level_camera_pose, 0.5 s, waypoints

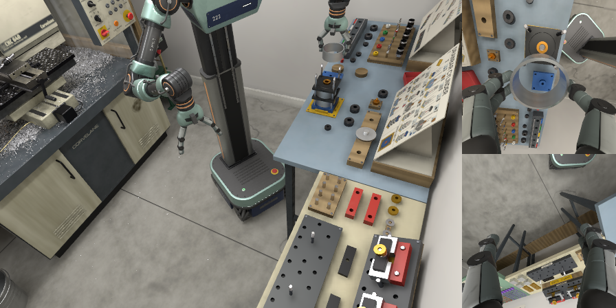R -227 768 769, 8 99 -9, 86 -2 51, 126, tips 0 -75 146, 12 74 147, -12 74 147. L 322 755 1210, 0 100 0, -91 0 42, 80, tips 0 51 146, 12 -47 147, -12 -47 146. Base. Camera 1866, -11 74 66, 99 15 0
R443692442508599491586498551126t500500500i500500500m500500500 L581689552500600500409500542080t500500500i500500500m500500500 B500500500

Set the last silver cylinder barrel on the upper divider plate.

L577695553500600500409500540065t500483499i500512499m500515499
